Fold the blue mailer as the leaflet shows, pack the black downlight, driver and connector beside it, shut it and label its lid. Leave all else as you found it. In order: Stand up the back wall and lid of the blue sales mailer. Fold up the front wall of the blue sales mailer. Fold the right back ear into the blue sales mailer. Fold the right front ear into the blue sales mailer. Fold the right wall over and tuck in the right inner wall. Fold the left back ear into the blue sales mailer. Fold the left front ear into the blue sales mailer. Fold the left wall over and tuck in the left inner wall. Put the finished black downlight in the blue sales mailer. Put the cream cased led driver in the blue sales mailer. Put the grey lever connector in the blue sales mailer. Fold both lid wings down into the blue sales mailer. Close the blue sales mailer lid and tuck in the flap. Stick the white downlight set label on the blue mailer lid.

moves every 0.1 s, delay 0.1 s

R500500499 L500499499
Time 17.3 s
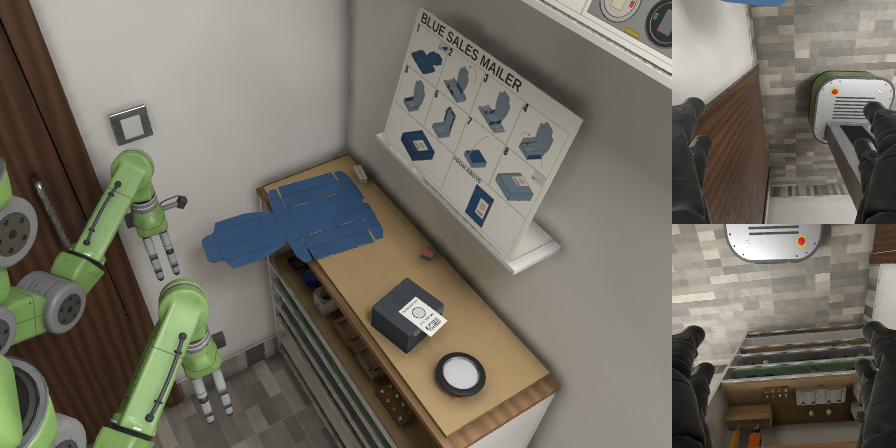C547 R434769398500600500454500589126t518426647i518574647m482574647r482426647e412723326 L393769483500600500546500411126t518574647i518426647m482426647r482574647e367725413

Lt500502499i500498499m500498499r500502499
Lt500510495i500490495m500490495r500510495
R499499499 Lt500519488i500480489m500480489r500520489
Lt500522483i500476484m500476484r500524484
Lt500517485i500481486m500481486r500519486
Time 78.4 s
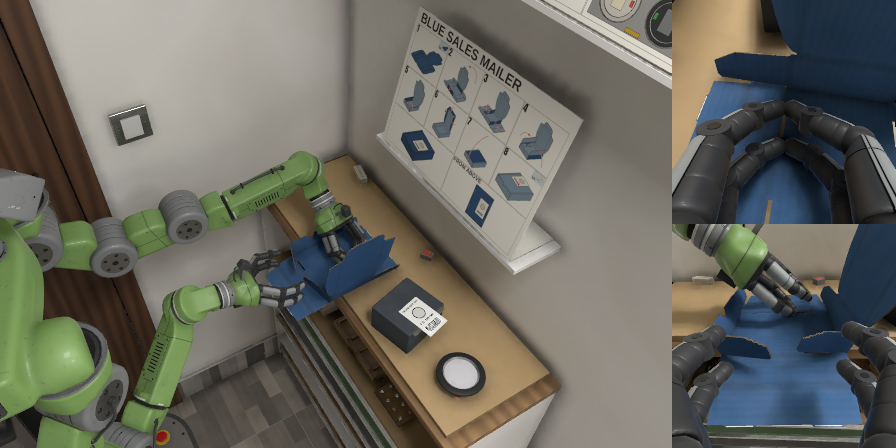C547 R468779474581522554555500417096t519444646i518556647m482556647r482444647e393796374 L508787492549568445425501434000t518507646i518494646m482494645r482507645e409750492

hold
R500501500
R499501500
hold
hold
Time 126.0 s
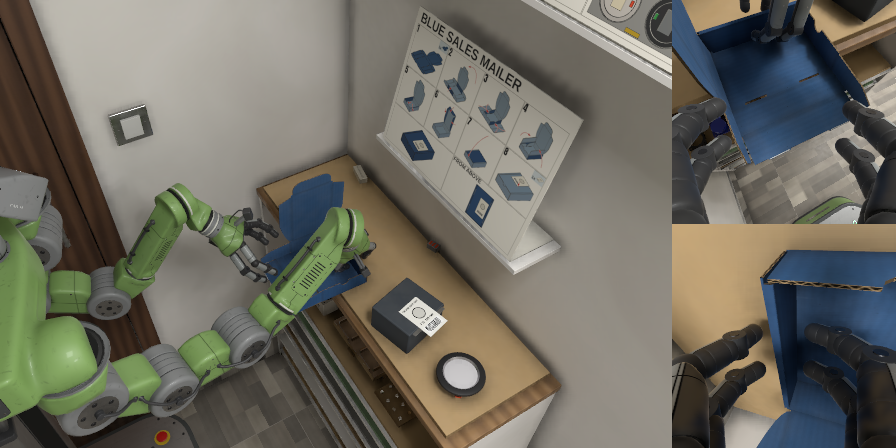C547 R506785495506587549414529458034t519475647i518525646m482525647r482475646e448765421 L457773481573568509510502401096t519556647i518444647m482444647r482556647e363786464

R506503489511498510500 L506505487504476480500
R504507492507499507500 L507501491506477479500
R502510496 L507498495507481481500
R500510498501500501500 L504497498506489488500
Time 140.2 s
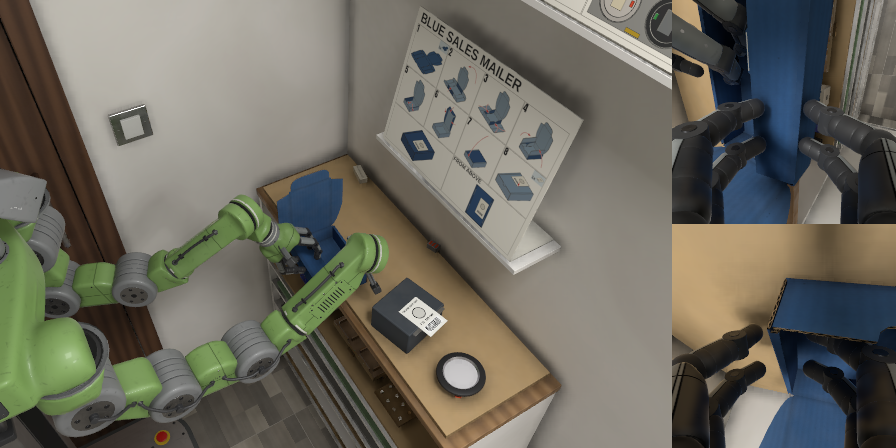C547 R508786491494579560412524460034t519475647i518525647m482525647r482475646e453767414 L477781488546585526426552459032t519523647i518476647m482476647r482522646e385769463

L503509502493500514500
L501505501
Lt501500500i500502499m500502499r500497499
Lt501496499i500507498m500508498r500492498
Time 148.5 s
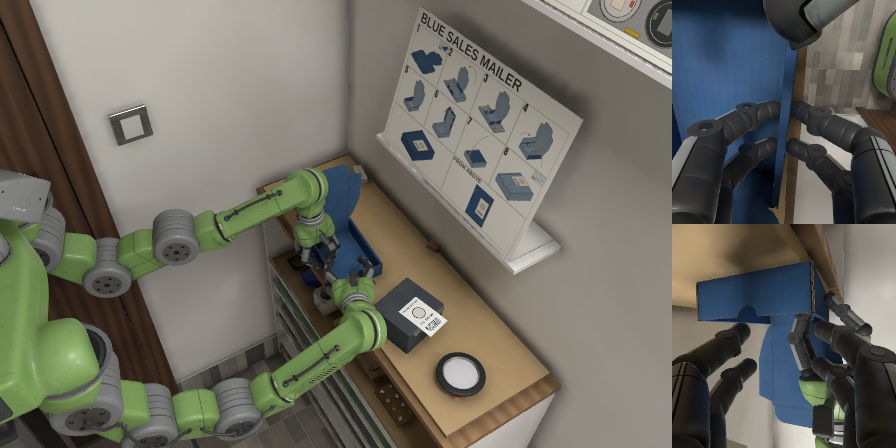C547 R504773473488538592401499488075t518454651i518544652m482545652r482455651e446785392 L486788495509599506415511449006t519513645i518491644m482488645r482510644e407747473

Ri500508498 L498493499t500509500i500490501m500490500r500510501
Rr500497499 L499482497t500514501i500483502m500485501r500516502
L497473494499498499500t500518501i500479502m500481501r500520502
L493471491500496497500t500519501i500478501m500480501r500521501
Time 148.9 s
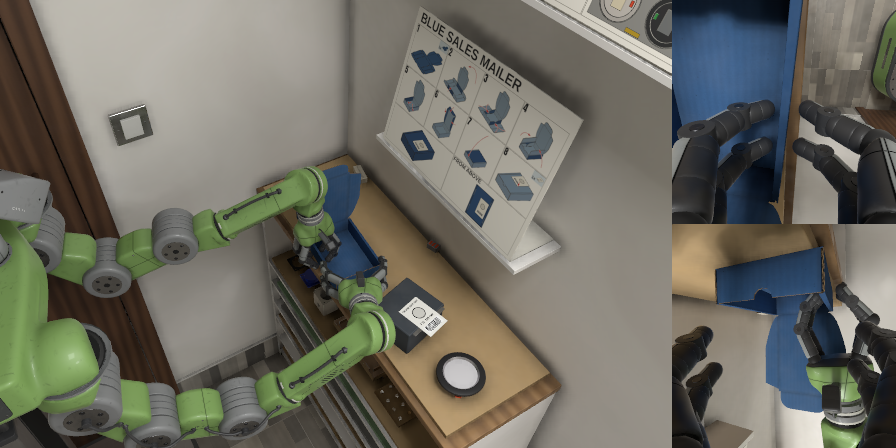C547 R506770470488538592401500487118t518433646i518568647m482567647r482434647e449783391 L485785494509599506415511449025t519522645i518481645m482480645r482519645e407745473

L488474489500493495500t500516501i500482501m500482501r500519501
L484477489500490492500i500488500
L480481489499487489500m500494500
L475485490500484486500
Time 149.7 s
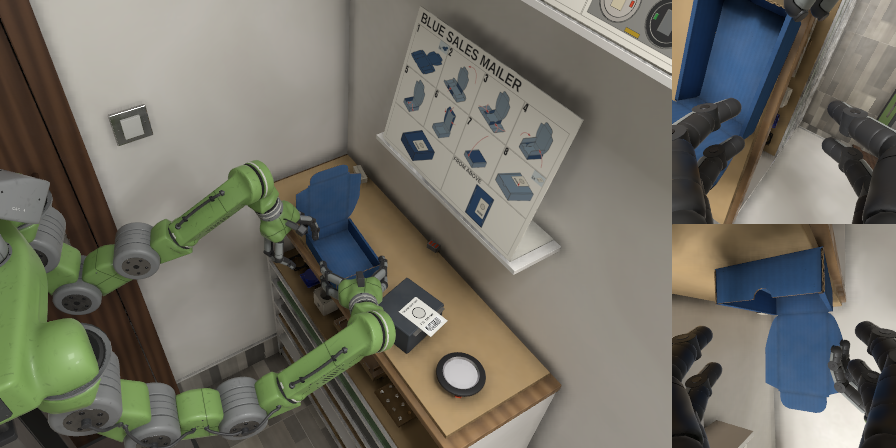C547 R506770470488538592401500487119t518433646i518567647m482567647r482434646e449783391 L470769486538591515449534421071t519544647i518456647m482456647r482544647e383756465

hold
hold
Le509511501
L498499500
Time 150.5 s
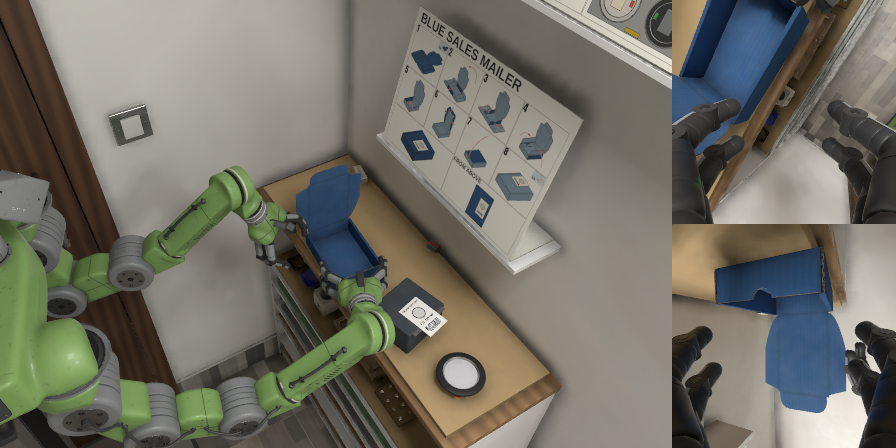C547 R506770470488538592401500487119t518433646i518567647m482567647r482434646e449783391 L468769486540590517455536418071t519544647i518456647m482456647r482544647e383759465

R499491500e501492500 L499491500e505497500
R499485500e502489500 L498486500e503490500
R498484500e502488500 L498485500e501487500
R498486500e501488500 L498486500e501488500
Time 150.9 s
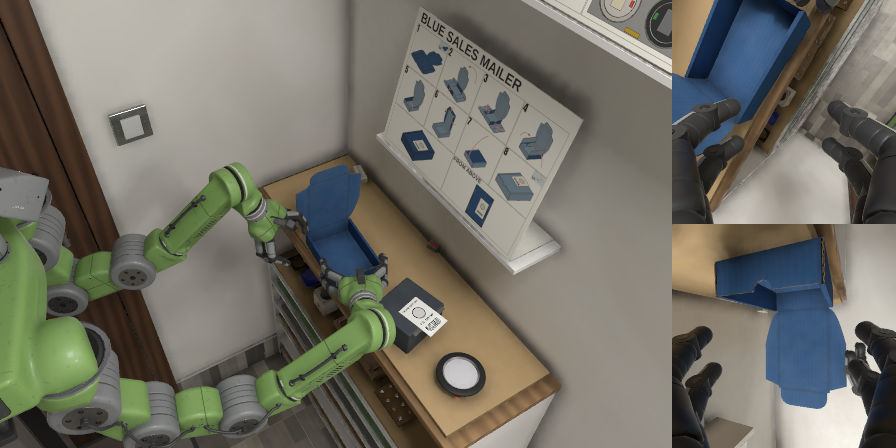C547 R506766470488538592401500488119t518433646i518567647m482567647r482434646e449779392 L469765486540590517455536418071t519544647i518456647m482456647r482544647e384756465

R499488500e501488500 L499487500e501489500
R499488500e501488500 L499488500e501489500
R499488500e501489500 L499489500e501490500
R499489500e500490500 L499490500e501490500
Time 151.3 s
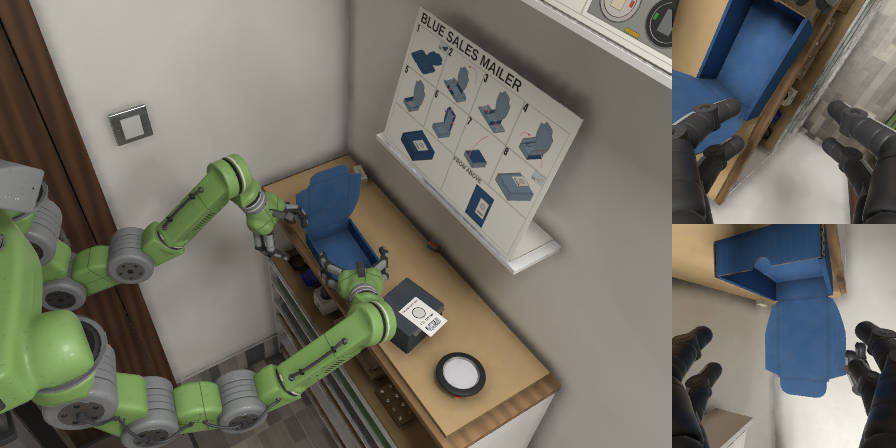C547 R506761470488538592401500487119t518433646i518567647m482567647r482434646e449774392 L469760486540590517455536418071t519544647i518456647m482456647r482544647e384751465

R498489500e501490500 L498489500e501490500
R498490500e500490500 L498490500e501491500
R499489500e501489500 L499489500e501490500
R499489500e501489500 L499489500e501490500
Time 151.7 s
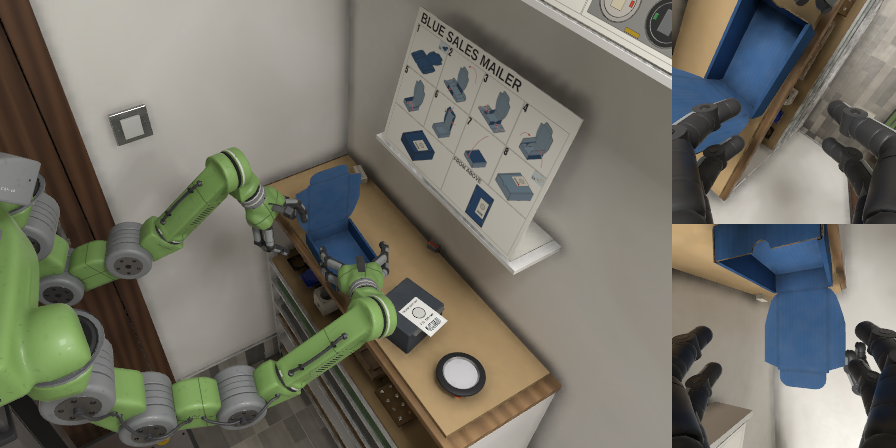C547 R506757470488538592401500487119t518433646i518567647m482567647r482434646e449770392 L468756486540590517455536418071t519544647i518456647m482456647r482544647e384747465

R499488500e501489500 L499488500e501490500
R498489500e500490500 L498489500e501490500
R498488500e501489500 L498489500e501490500
R499490500e500490500 L498490500e501491500
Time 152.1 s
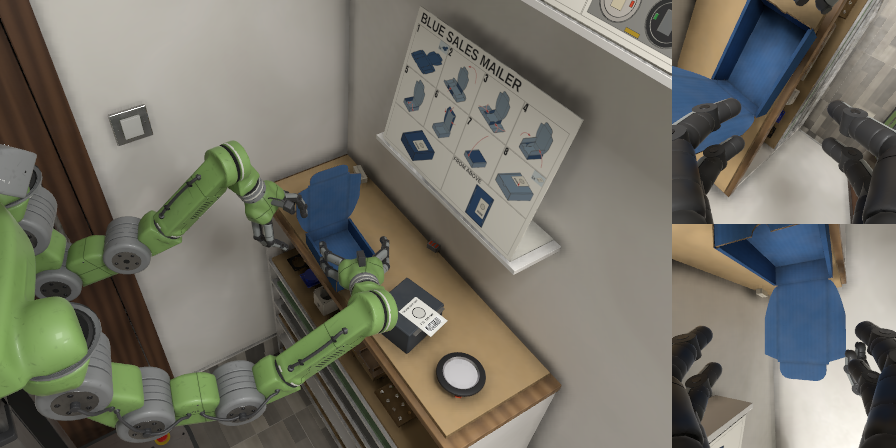C547 R506752470488538592401500488119t518433646i518567647m482567647r482434646e449766392 L469751486540590517455536418071t519544647i518456647m482456647r482544647e384743465

R499490500e501490500 L499490500e501491500
R499491500e501491500 L499491500e501491500
R499491500e500491500 L499491500e501492500
R498490500e500490500 L498490500e501491500
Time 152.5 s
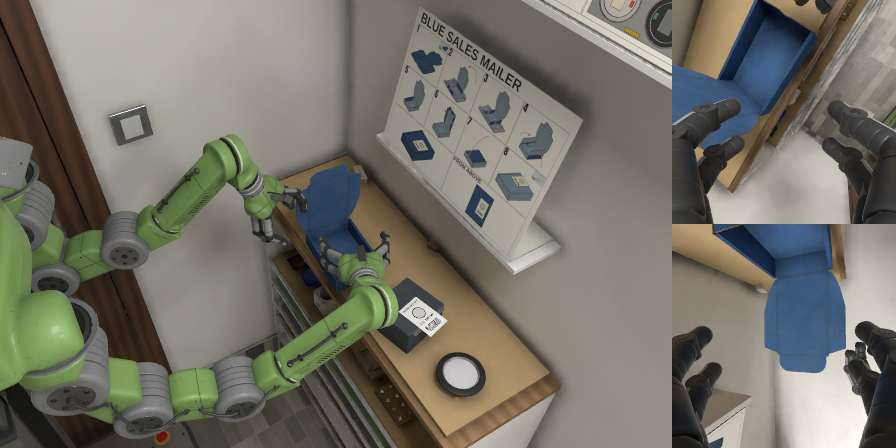C547 R506749470488538592401500487119t518433646i518567647m482567647r482434646e449762392 L469747486540590517455536418071t519544647i518456647m482456647r482544647e384739465

R498488500e501489500 L498488500e501489500
R498488500e501489500 L499489500e501490500
R499489500e501489500 L499489500e501490500
R499489500e501489500 L499489500e501490500
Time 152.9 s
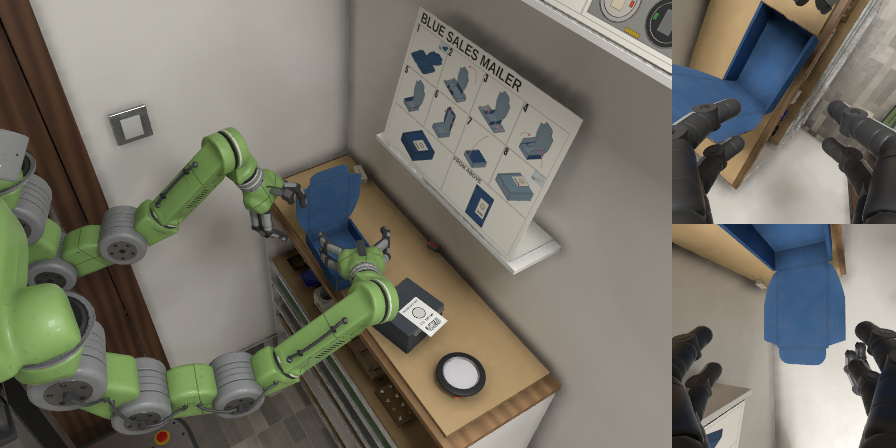C547 R506744470488538592401500487119t518433646i518567647m482567647r482434646e449758392 L469743486540590517455536418071t519544647i518456647m482456647r482544647e384735465

R499489500e501489500 L498489500e501490500
R498489500e501489500 L498489500e501490500
R498488500e501489500 L498488500e501489500
R498488500e501489500 L499489500e501490500
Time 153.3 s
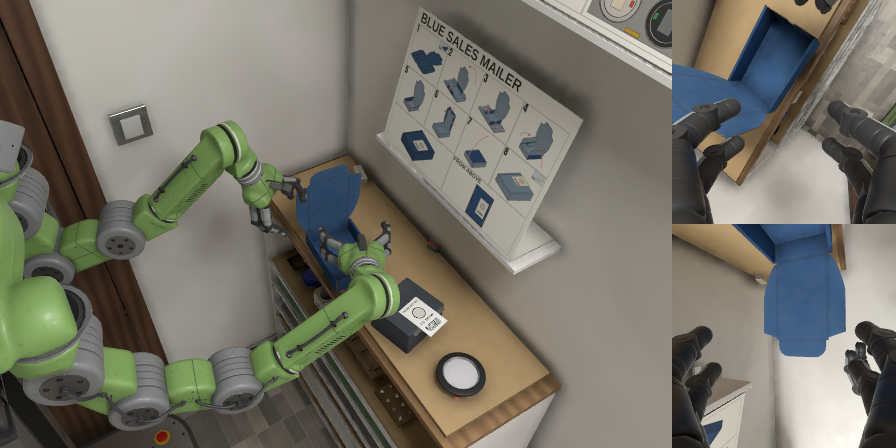C547 R506740470488538592401500487119t518433646i518567647m482567647r482434646e449754392 L469739486540590517455536418071t519544647i518456647m482456647r482544647e384730465

R499488500e501489500 L499489500e501490500
R499490500e501490500 L499490501e501491500
R499491500e501491500 L498490501e501491500
R498492500e500491500 L498492500e501493500
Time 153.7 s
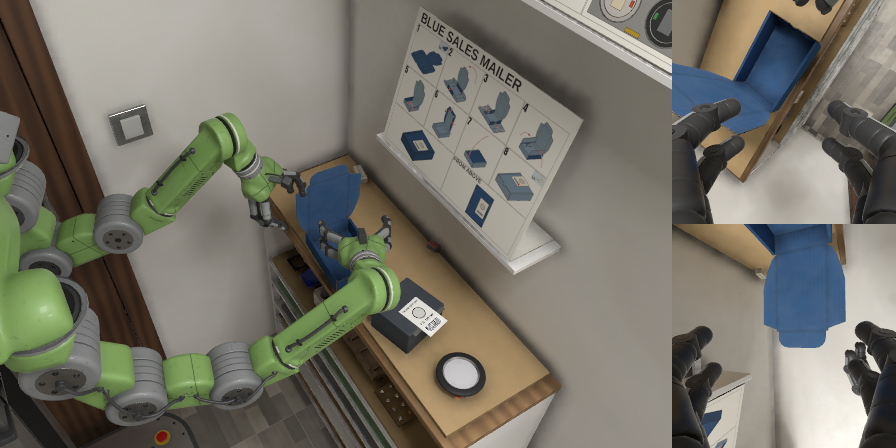C547 R506736470488538592401500487119t518433646i518567647m482567647r482434646e449750392 L469735486540590517455536418071t519544647i518456647m482456647r482544647e384727465

R498489500e501490500 L498490500e501491500
R499489500e501490500 L499490500e501491500
R499490500e501490500 L499490500e501491500
R499490500e501490500 L499490500e501491500
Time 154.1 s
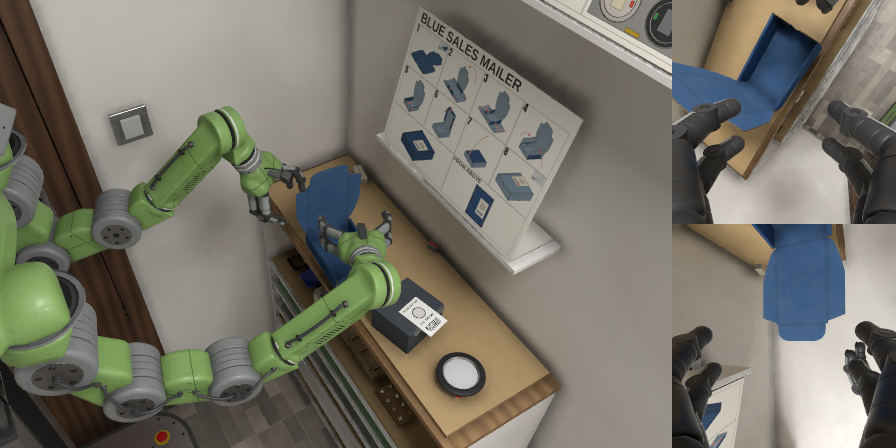C547 R506732470488538592401500487119t518433646i518567647m482567647r482434646e449746392 L469731486540590517455536418071t519544647i518456647m482456647r482544647e384723465

R498490500e501490500 L498490500e501491500
R498489500e501490500 L498489500e501490500
R498490500e501490500 L498490500e501491500
R499490500e501490500 L499491500e501492500
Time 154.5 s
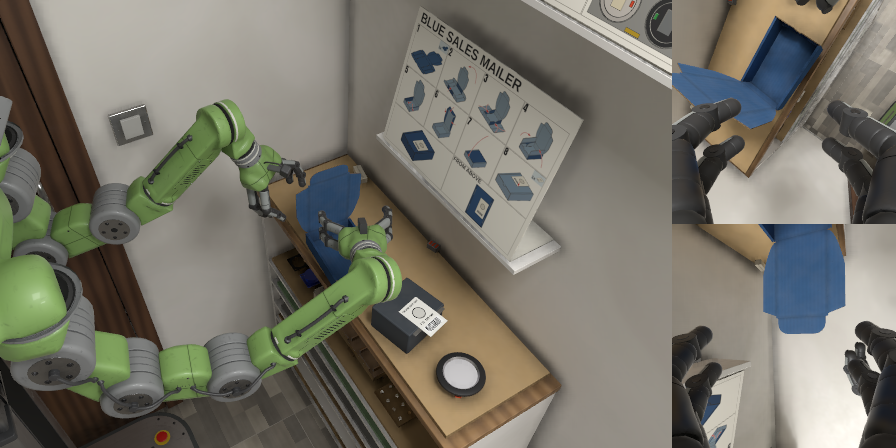C547 R506728470488538592401500487119t518433646i518567647m482567647r482434646e449742392 L469727486540590517455536418071t519544647i518456647m482456647r482544647e384719465

R499490500e501490500 L499491500e501492500
R499490500e501491500 L498490500e501491500
R498491500e501492500 L498491500e501492500
R498492500e500492500 L498492500e501493500
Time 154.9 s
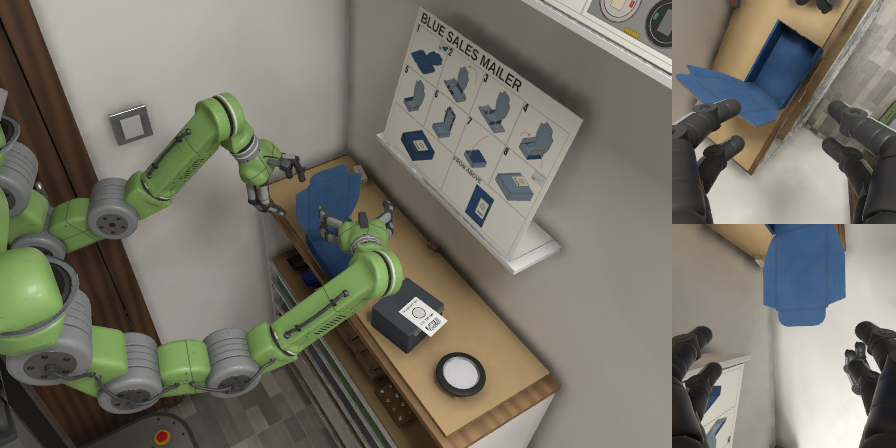C547 R506725470488538592401500488119t518433646i518567647m482567647r482434646e449739392 L469724486540590517455536418071t519544647i518456647m482456647r482544647e384715465

R498490500e501491500 L499491500e501492500
R499491500e501491500 L499491500e501492500
R499490500e501491500 L498490500e501492500
R499491500e501491500 L498491500e501492500
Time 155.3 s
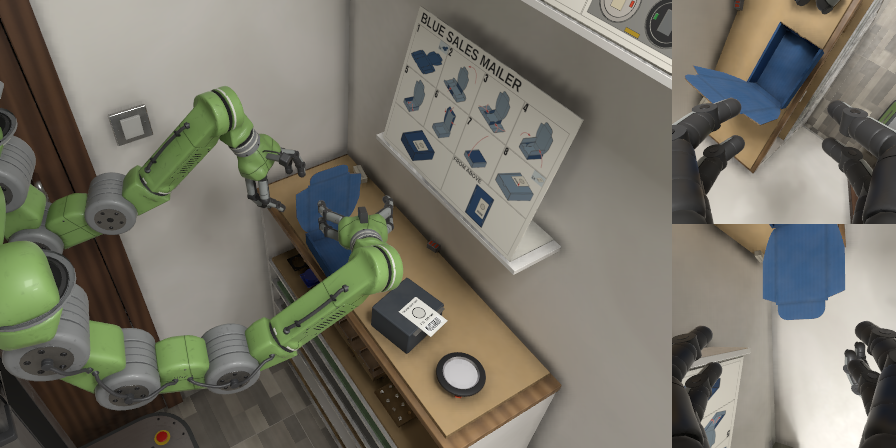C547 R506722470488538592401500487119t518433646i518567647m482567647r482434646e449735392 L469720486540590517455536418071t519544647i518456647m482456647r482544647e384712465

R498490500e501491500 L498490500e501492500
R498492500e500492500 L499492500e501493500
R498491500e501491500 L499491500e501492500
R498490500e501491500 L498491500e501491500
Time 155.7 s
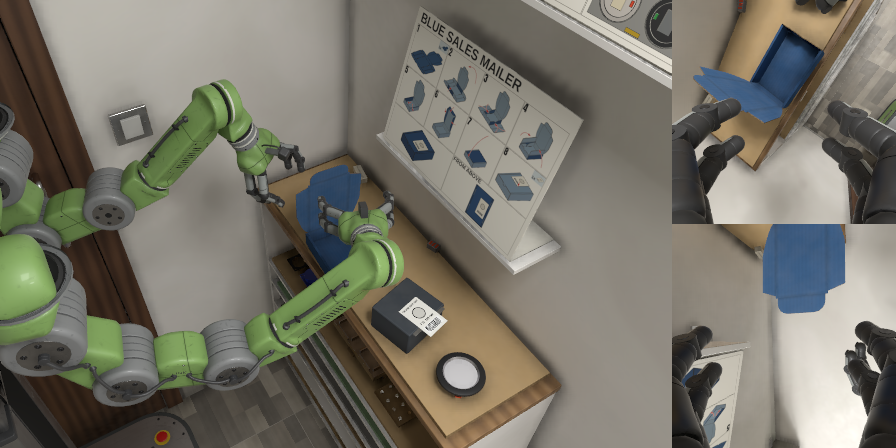C547 R506718470488538592401500488119t518433646i518567647m482567647r482434646e449733392 L469717486540590517455536418071t519544647i518456647m482456647r482544647e384709465

R498491500e501491500 L498491500e501492500
R499492500e501491500 L498492500e501493500
R499490501e501491500 L499491500e501492500
R499491500e501491500 L499491500e501492500
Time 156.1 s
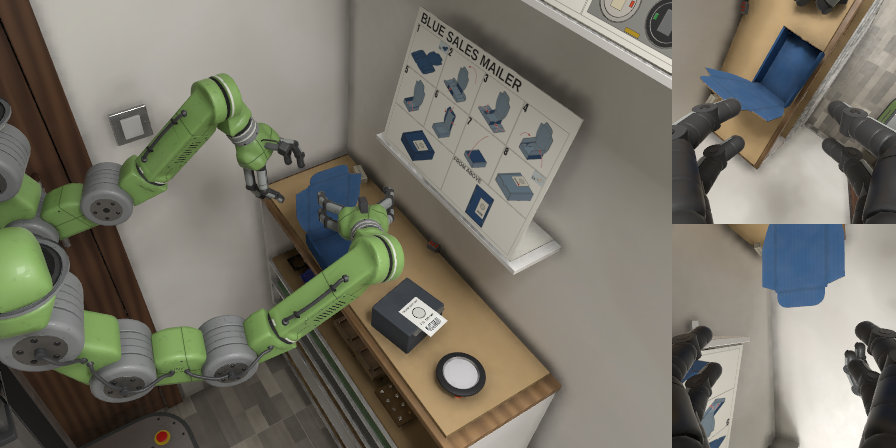C547 R506715470488538592401500487119t518433646i518567647m482567647r482434646e449729392 L469714486540590517455536418071t519544647i518456647m482456647r482544647e384706465

R498491500e501491500 L498491500e501492500
R498491500e501491500 L498491500e501492500
R498489500e501491500 L498490500e501492500
R498491500e501491500 L498491500e501492500
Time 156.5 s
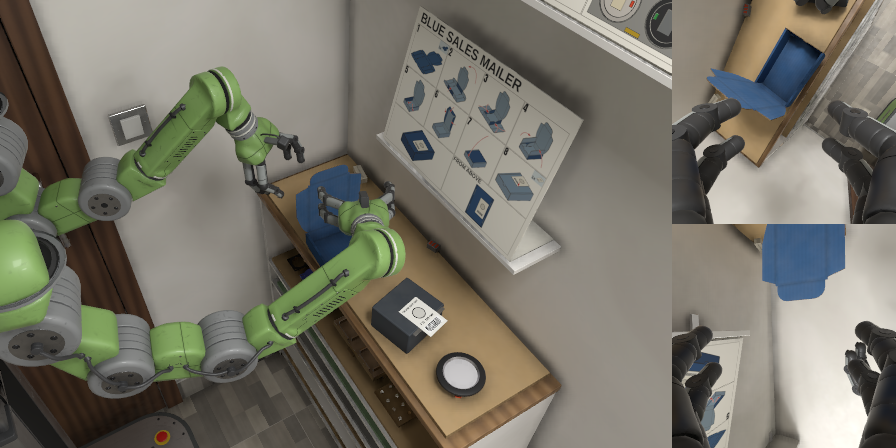C547 R506712470488538592401500487119t518433646i518567647m482567647r482434646e449726392 L469711486540590517455536418071t519544647i518456647m482456647r482544647e384703465

R499491500e501491500 L498491500e501492500
R499491500e501491500 L499491501e501492500
R498491500e501491500 L499492501e501492500
R498492500e500491500 L498492500e501493500
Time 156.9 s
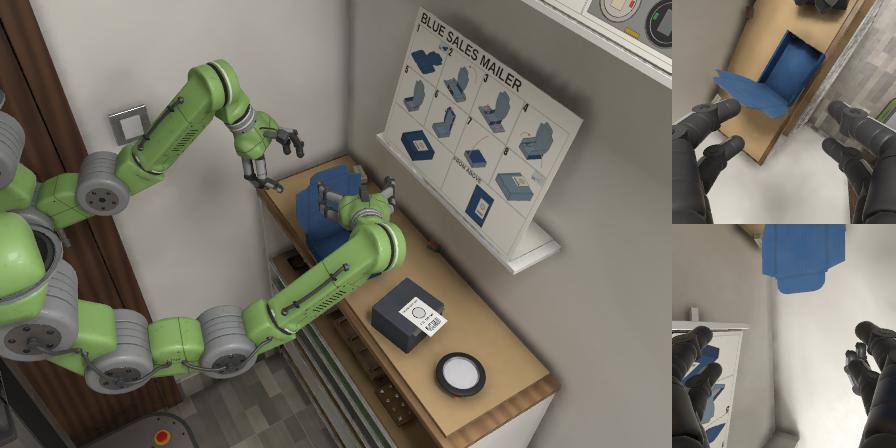C547 R506708470488538592401500487119t518433646i518567647m482567647r482434646e449722392 L469707486540590517455536418071t519544647i518456647m482456647r482544647e384699465

R498493500e500492500 L498493500e501494500
Re500494500 Le500496500
hold
Re501498500 Le501500500
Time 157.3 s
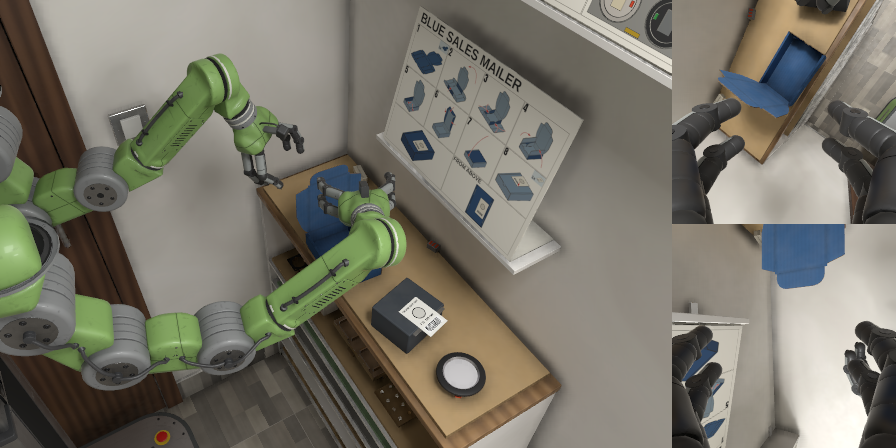C547 R506706470488538592401500488119t518433646i518567647m482567647r482434646e449719391 L469705486540590517455535418071t519544647i518456647m482456647r482544647e384697465

hold
hold
R498508486495510514500e501498501 L486519493495497498500e489523500
R498516472490520528500 L473538487489493496500
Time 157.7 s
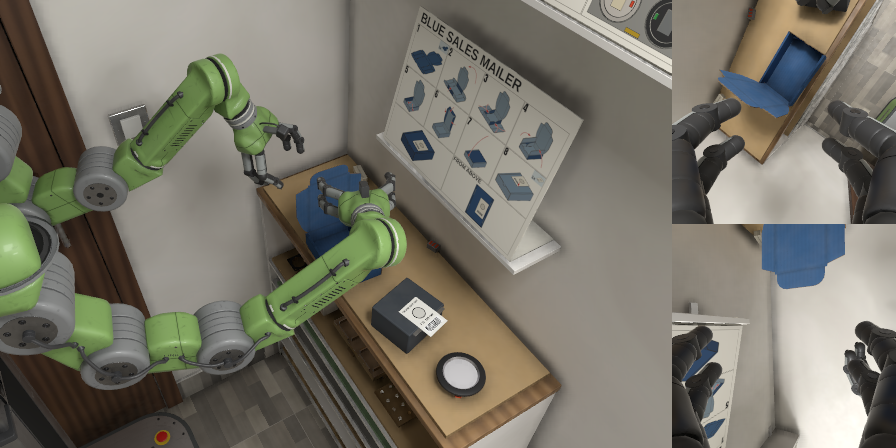C547 R506706470488538592401498488119t518433646i518567647m482567647r482434646e449719391 L469705486540590517455535418072t519544647i518456647m482456647r482544647e384697465

R496521464489527534500 L464550484487492495500
R495518465490528534500 L464547483487492494500
R497520465491529534500 L464550483487491494500
R499521466491529534500 L466551484487491494500
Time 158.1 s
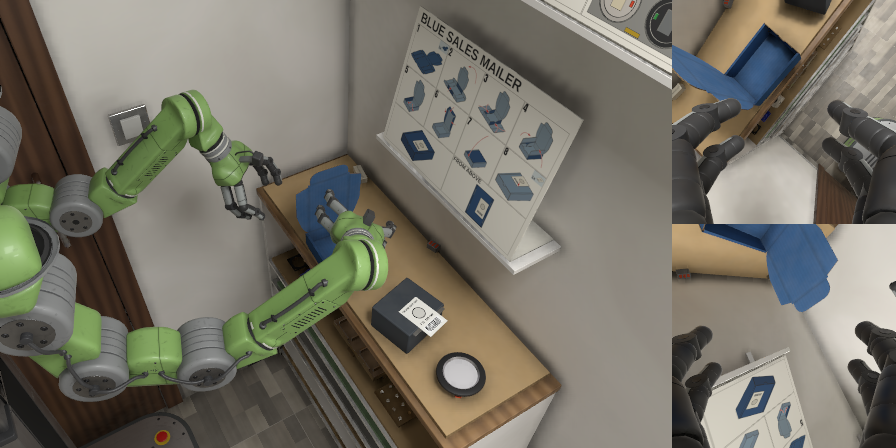C547 R506715455501550587416454528119t518433646i518567647m482567647r482434646e442723386 L456724479547588506467524408072t519544647i518456647m482456647r482544647e368713463

R500522467492530534500 L468551484488491494500
R500521466493531533500 L468550484489491494500
R499520466494532531500 L467549483490491493500
R498519466495533530500 L465549483491491493500
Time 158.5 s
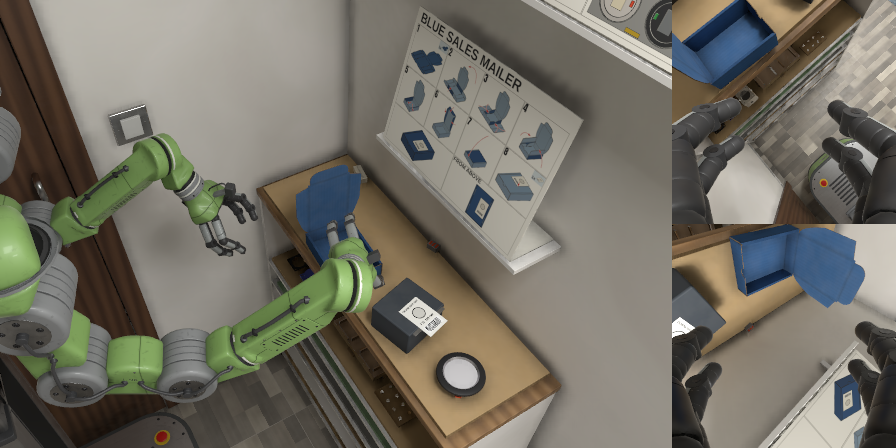C547 R507724441511562578464429561119t518433646i518567647m482567647r482434646e435724381 L443745472555584499482510402072t519544647i518456647m482456647r482544647e345726458

R497520466496534529500 L465550482492492492500
R498520466496535528500 L468546484493492492500
R499521467497537527500 L480529490495495494500
R499521467498538526500 L492511497
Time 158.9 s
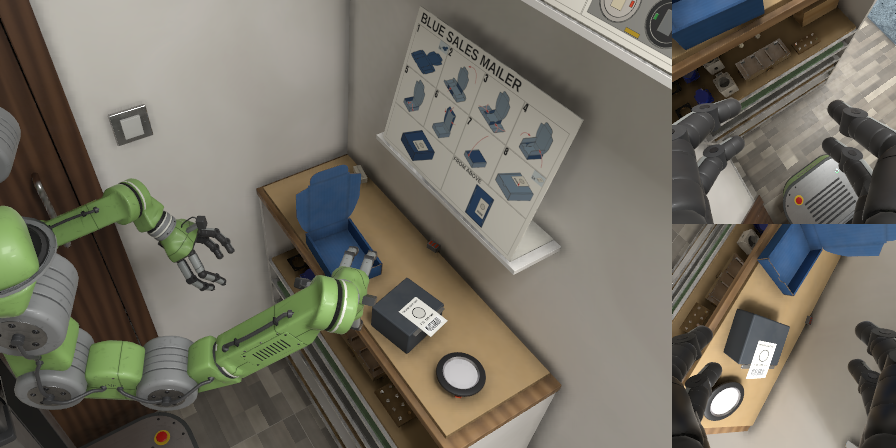C547 R507733427519573566527431568119t518433646i518567647m482567647r482434646e428724378 L430764465563577497494501400072t519544647i518456647m482456647r482544647e319732453

R499521467499538525500
R500520467499538523500
R500520467499540522500
R498520467500541520500
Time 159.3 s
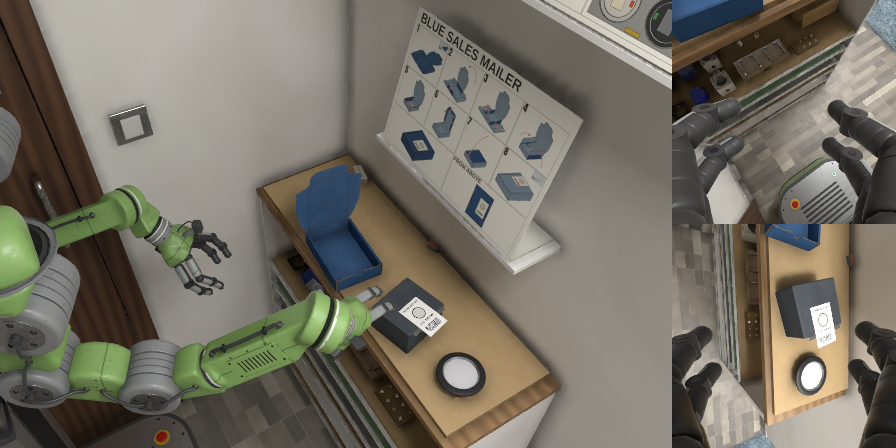C547 R507743411526582550583455533119t518433646i518567647m482567647r482434646e421724375 L430765465565576497494500400072t519544647i518456647m482456647r482544647e315732452

R498520467501541519500
R498520467501542518500
R499519467501542516500
R499520467501543515500
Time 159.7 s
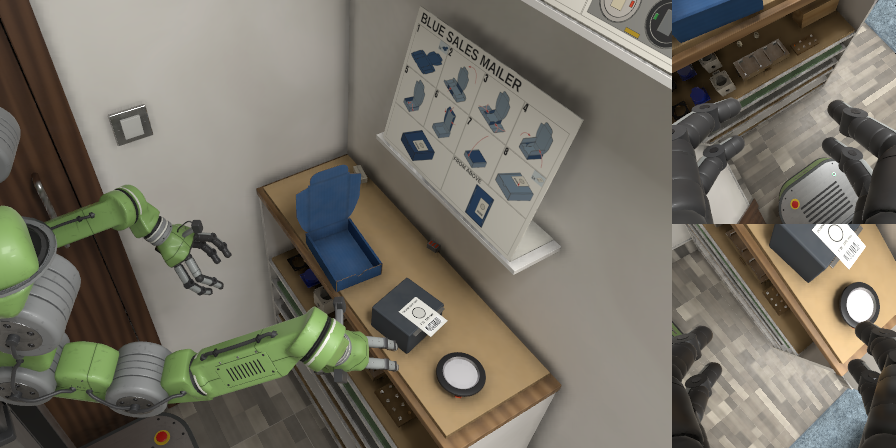C547 R507751398528588537596476484119t518433646i518567647m482567647r482434646e418723374 L430765465565576497494500400072t519544647i518456647m482456647r482544647e315732452

R499520468501543513500
R499520468501544512500
R499520467501544511500
R499520467501545510500
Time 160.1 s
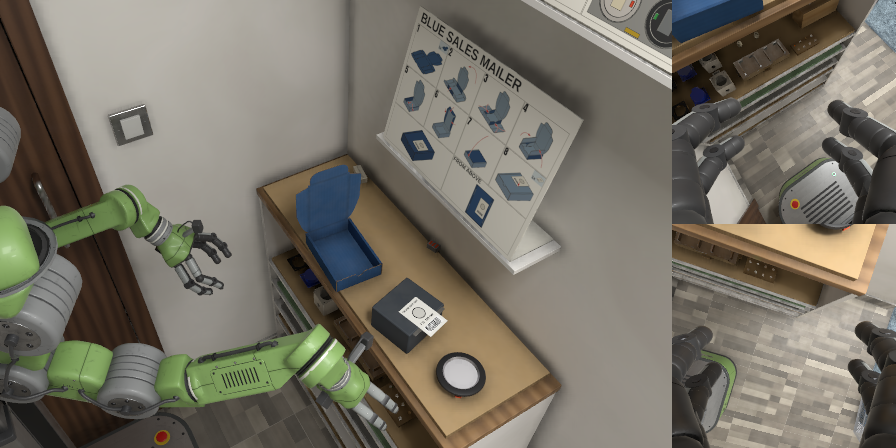C547 R508761383529594519566495425119t518433646i518567647m482567647r482434646e416722372 L430765465565576497494500400072t519544647i518456647m482456647r482544647e315732452

R499520468500545508500
R500518470500542506500
R500511481500527503500
R499504493
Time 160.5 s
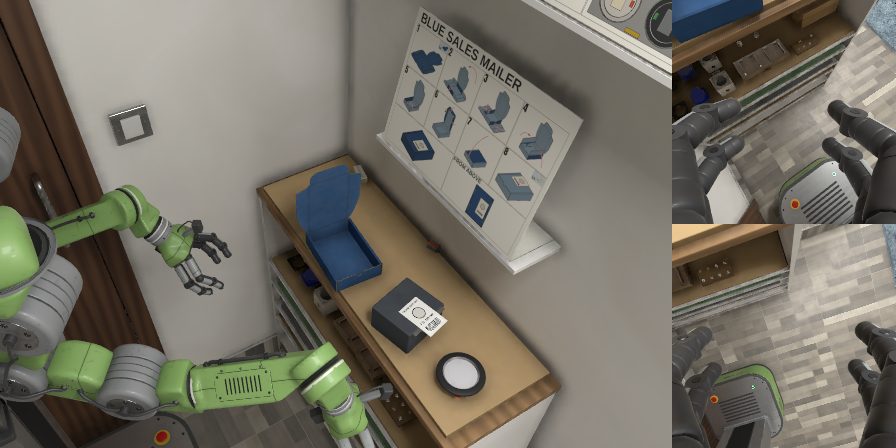C547 R508768371526596505519500402119t518433646i518567647m482567647r482434646e416722372 L430765465565576497494500400072t519544647i518456647m482456647r482544647e315732452

hold
L499499500
R499499500
hold
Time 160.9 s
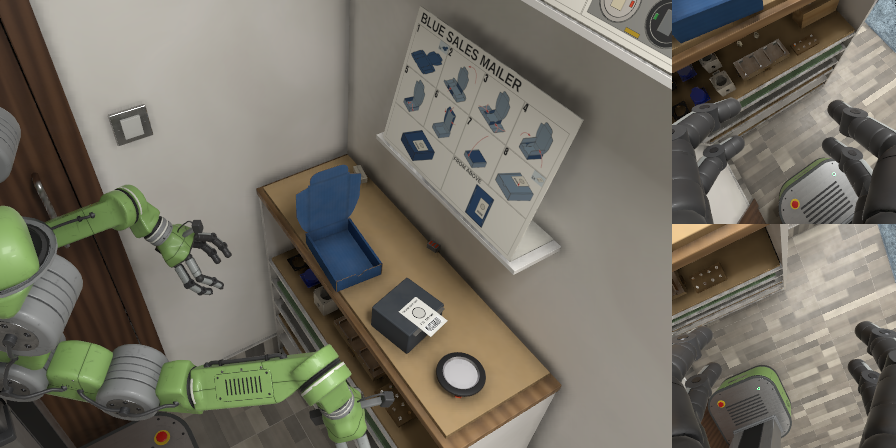C547 R508768371526596504516500401119t518433646i518567647m482567647r482434646e416722372 L430765465565576497494500400072t519544647i518456647m482456647r482544647e315732452

hold
R500499500
hold
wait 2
B503499502
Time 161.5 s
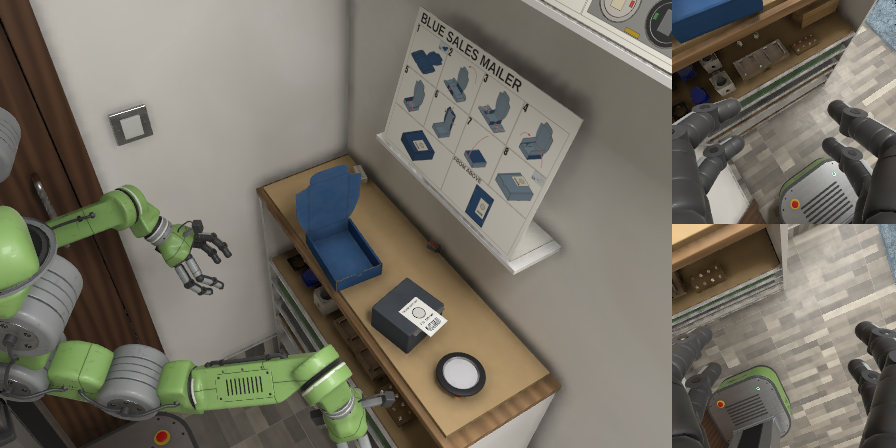C547 R508768371526596504516500401119t518433646i518567647m482567647r482434646e416722372 L430765464565576497494500400072t519544647i518456647m482456647r482544647e315732452

B512494508
B525488517
R503502501500500501500 B537482526
B547478533
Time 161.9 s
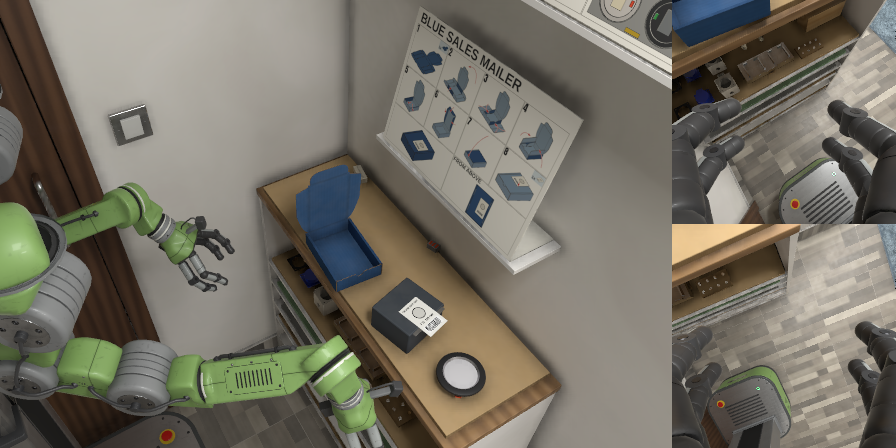C547 R517767378527596506520500402119t518433646i518567647m482567647r482434646e427722376 L435765469565576499499500400072t519544647i518456647m482456647r482544647e323732452

B555475537
B558474539
B556475538
B550478535
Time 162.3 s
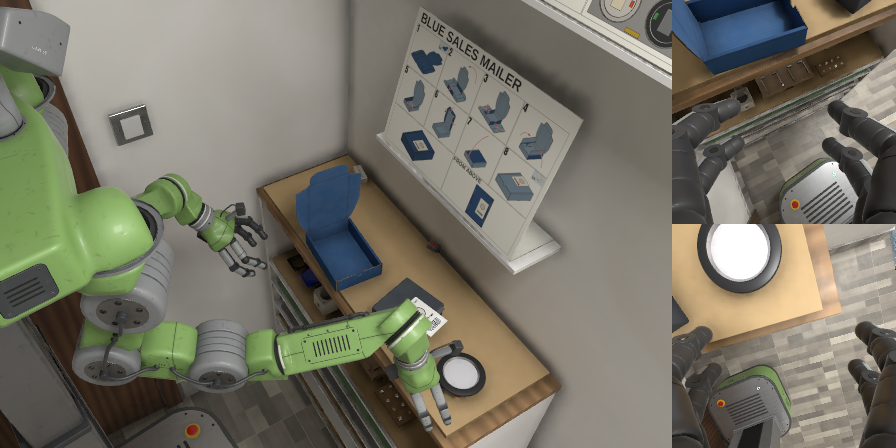C547 R547769401524597508531500405119t518433646i518567647m482567647r482434646e455722388 L455765481564577506509500400072t519544647i518456647m482456647r482544647e342732452

B542481529
B531486522
B518492513
hold
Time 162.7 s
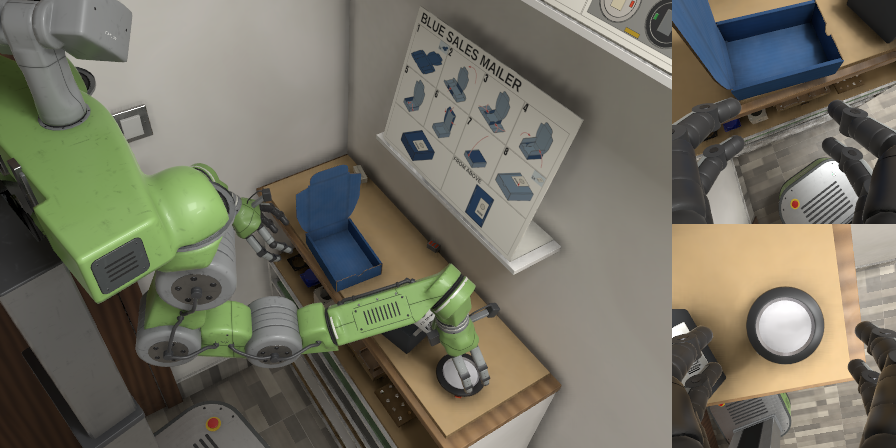C547 R561769416524597510537500407119t518433646i518567647m482567647r482434646e470722397 L464765491563577510516500401072t519544647i518456647m482456647r482544647e353732453

hold
hold
hold
hold
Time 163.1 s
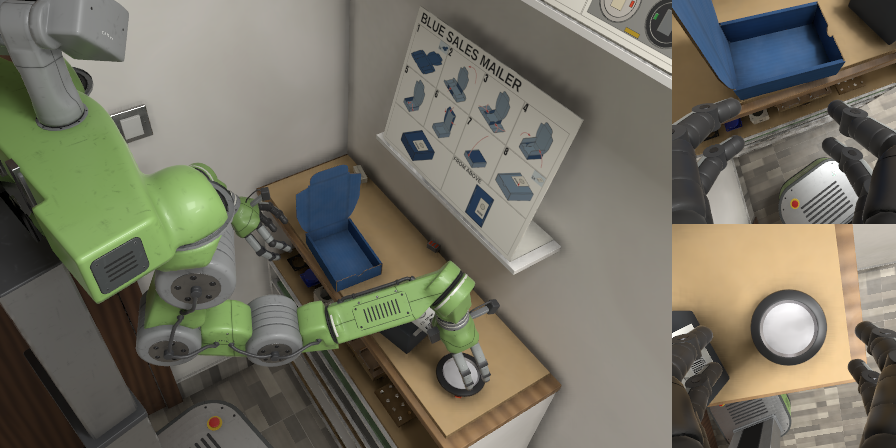C547 R559767415525596510537500407119t518433646i518567647m482567647r482434646e470722397 L462765490564576511516500401072t519544647i518456647m482456647r482544647e354732454

hold
hold
hold
hold
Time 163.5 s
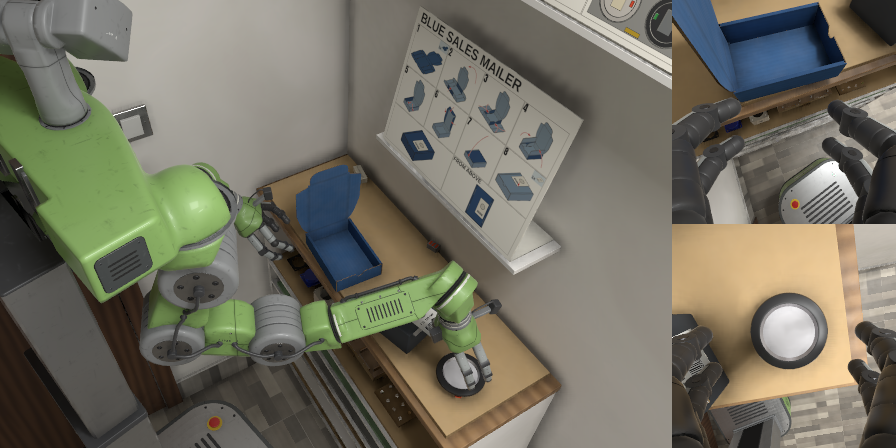C547 R561768416524597510537500407119t518433646i518567647m482567647r482434646e471722397 L464765491564576511516500401072t519544647i518456647m482456647r482544647e354732454

hold
R500516499
R503533498
R504539498500501500500
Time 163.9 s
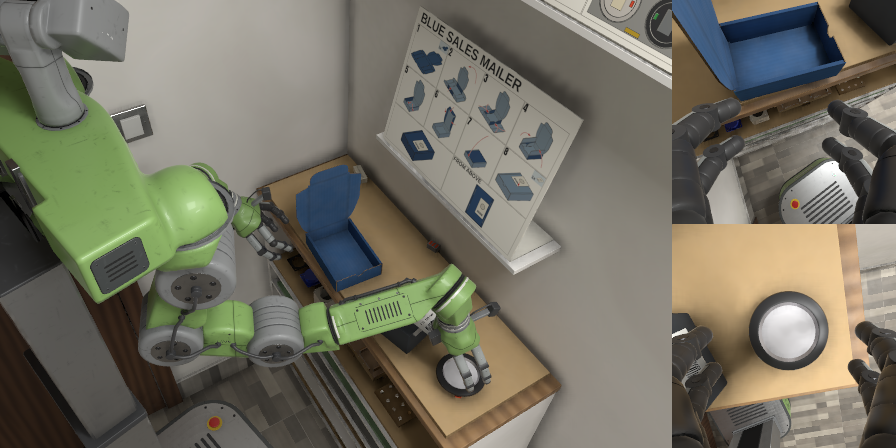C547 R561775415524597510537500407119t518433646i518567647m482567647r482434646e471724397 L463765490564576511516500401072t519544647i518456647m482456647r482544647e354732454

R504534498
R501530498
R500525499
R499514499
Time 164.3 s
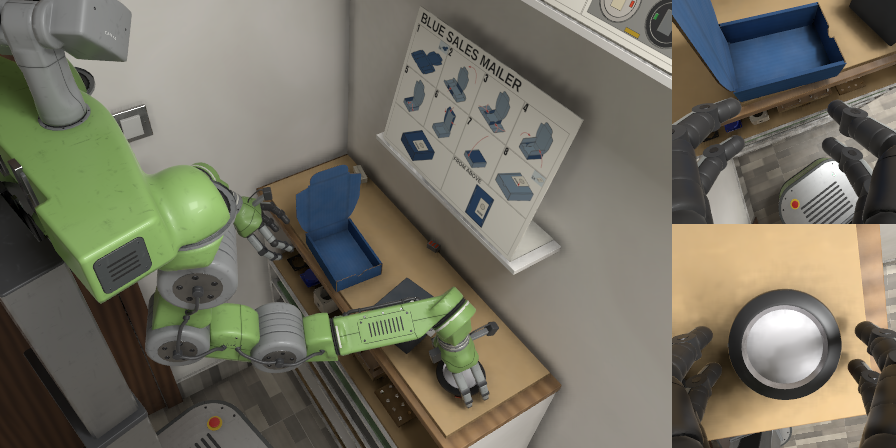C547 R562788415524597510536500407119t518433646i518567647m482567647r482434646e471728397 L464765490564576511516500401072t519544647i518456647m482456647r482544647e354732454

hold
hold
hold
Rt500504500i500498499m500498499r500503500
Rt500509500i500493499m500492499r500509500
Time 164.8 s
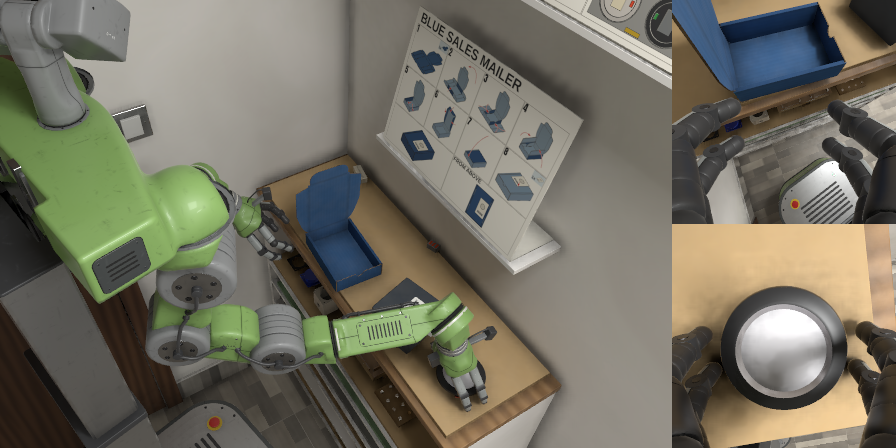C547 R562789415524597510536500407117t518434646i518567647m482566647r482434646e471728397 L464765490564576511516500401072t519544647i518456647m482456647r482544647e354732454

Rt500512500i500489500m500488500r500512500
Rt500509500i500488500m500487500r500512500
Rt500506500i500487500m500487500r500512500
Rt500492500i500500501m500487500r500512500
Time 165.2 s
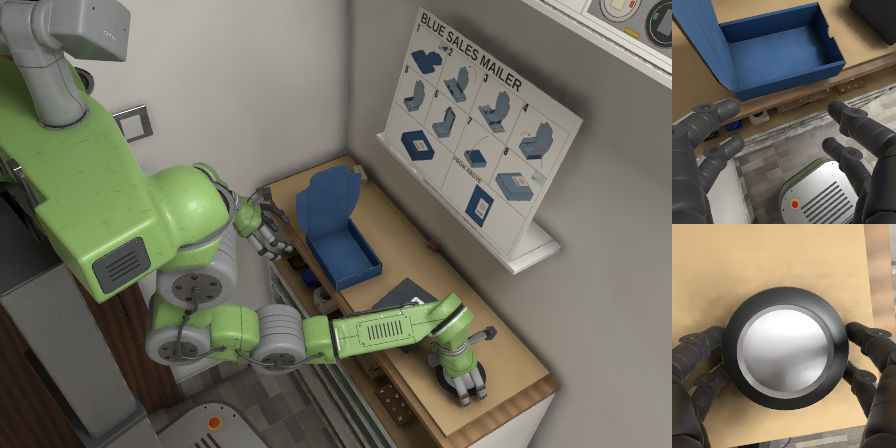C547 R562789415524597510536500407097t518444646i518557646m482554646r482447646e471728397 L464765490564576511516500401072t519544647i518456647m482456647r482544647e354732454

Rt500496500i500498500m500498500r500501500
Rt500513502i500478500m500481500r500519500
Rt500530500i500456494m500461493r500538493
Rt500540496i500443486m500448484r500553484
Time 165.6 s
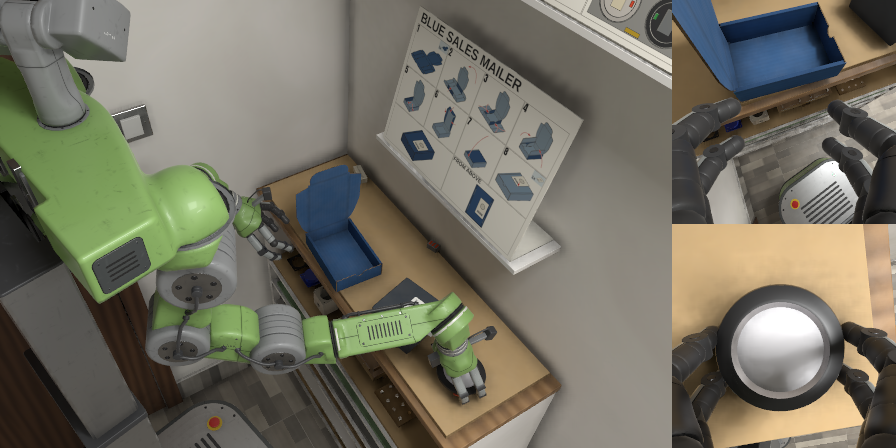C547 R562789415524597509536500407092t518444647i518552647m482540646r482459646e471728397 L464765490564576511516500401072t519544647i518456647m482456647r482544647e354732454

Ri500443485m500457487r500545486
Rt500537496i500446486
R499497500i500449487r500543487
R498485499t499536496
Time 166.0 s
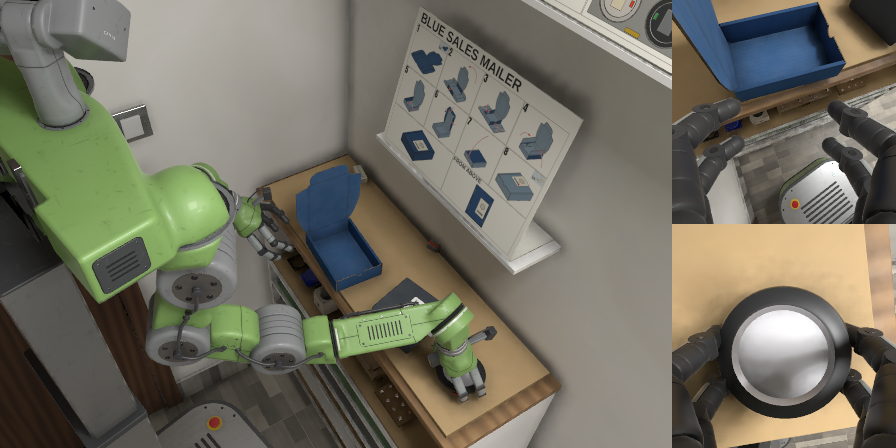C547 R562789415524597510536500407087t519445647i518549646m482539645r482460646e471728397 L464765490564576511516500401072t519544647i518456647m482456647r482544647e354732454

R497470499
R496458499
R496456499
R497470499
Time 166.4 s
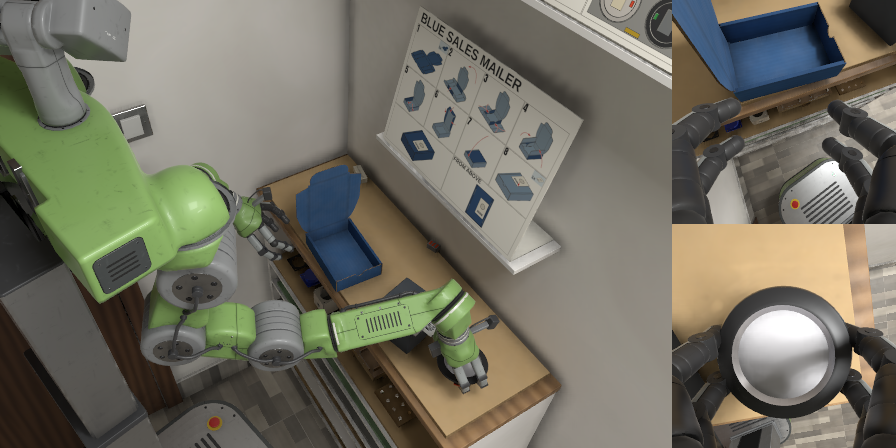C547 R561774414525596510536500407087t519445646i518548646m482539645r482460646e470724397 L464765490564576511516500401072t519544647i518456647m482456647r482544647e354732454

R498488499
hold
hold
R488487516
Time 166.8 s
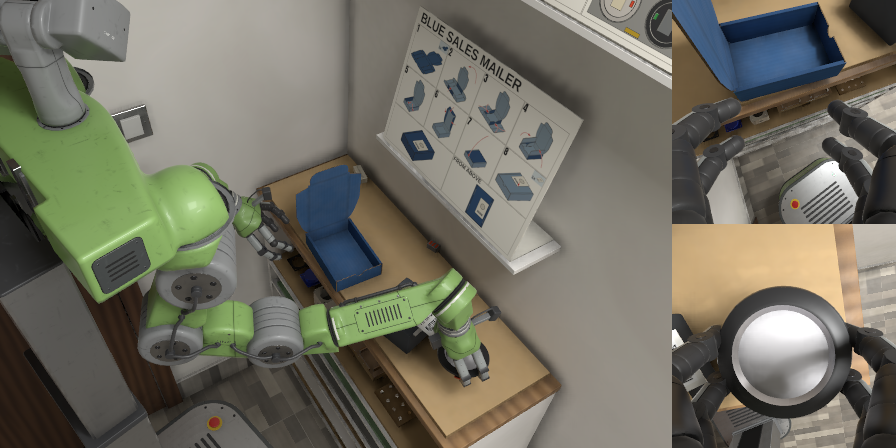C547 R561771414524597510536500407087t519445646i518548646m482539645r482460646e470723397 L464765490564576511516500401072t519544647i518456647m482456647r482544647e354732454

R475474533500499501500e486496506
R467469543e486502508 Le500500500
R466472545
R466477546501499501500
